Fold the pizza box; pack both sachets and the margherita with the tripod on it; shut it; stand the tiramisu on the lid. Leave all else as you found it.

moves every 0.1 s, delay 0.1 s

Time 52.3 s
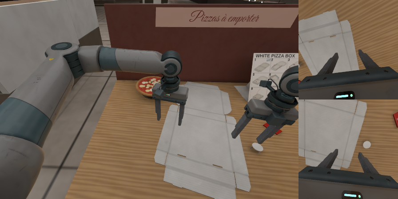C539 R596616330493600502598508479084e654556263 L523616352507600497408508538084e433547355 E517539

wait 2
E496503
E476516
E448535
E424551
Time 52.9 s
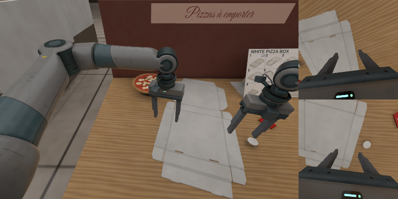C540 R593616332493600502598508482084e653556267 L519616353507600498407508535084e429546354 E516540

E418555
E435544
hold
hold
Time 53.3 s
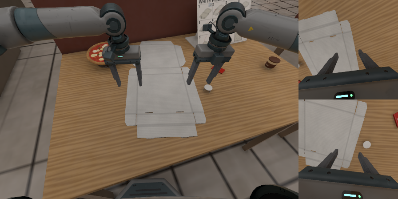C554 R552611360492600499598508516084e631551318 L476611355508600500400508502084e391541325 E496553

hold
hold
hold
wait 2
R500515499500501500500 L500516501
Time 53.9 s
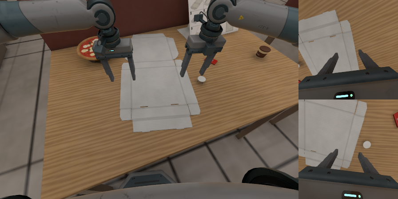C555 R548611362493600499598508519084e628550323 L472610354508600500400508498084e388541321 E494554

R501532499 L500532502500501500500
R501542499 L500543502
R501542499500501500500 L501542502
R500540499 L501540500
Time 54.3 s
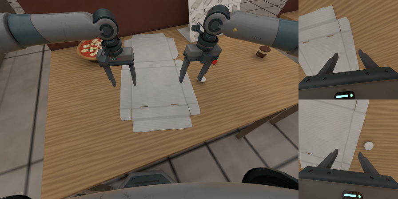C555 R548622362493600499598508518084e628555323 L472622355508600500400508499084e388547322 E494554

R499537498 L500537499
R499530499 L500531499e503517501
R499521499 L499522499
R500511499 L500511499
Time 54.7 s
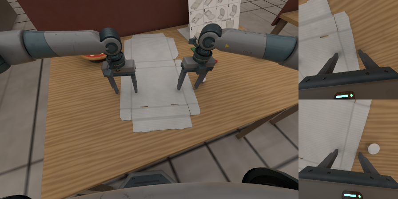C555 R548635362493600499598508518084e628562322 L472635355508600500400508499084e389555323 E494554

hold
R499503499
L499503499
hold
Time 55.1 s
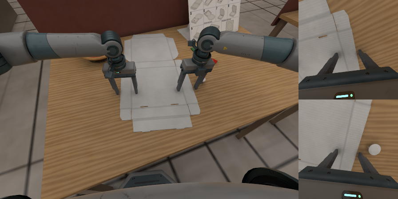C555 R548636362493600499598507518084e628563323 L472636356507600501400507500084e390556323 E494554

L500502499
R496501497 L503501498
R492500496 L507500497
R490500496 L509500497500500498500
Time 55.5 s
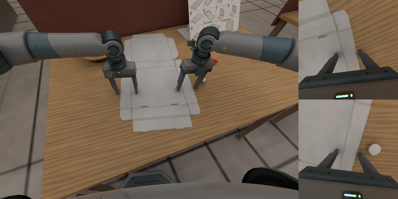C555 R548636362494600499598506518085e627563323 L472636355506600500400506499085e390556323 E494554

R489499496 L509500498
L506500499
R495500498501500502500 L504500499501500498500
R496499498507500503500e508498494 L504500499508500498500
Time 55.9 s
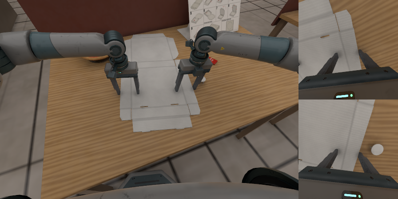C555 R546636362494600499598506517085e626563324 L474636355506600500400506499086e392556324 E494554

R496499499514501505500 L503499499515499498500
R496498498519501506500 L503499499520499498500
R496498498521501506500 L503498498521499497500
R496498498519501506500 L503498498520499497500
